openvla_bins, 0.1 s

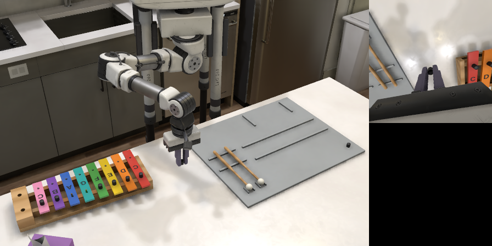R -9 126 1405, -1 81 59, -90 25 -35, 13. Base. Camera 1041, 0 -81 -59

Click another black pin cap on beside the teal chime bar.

110 131 124 128 128 128 0 128 128 128
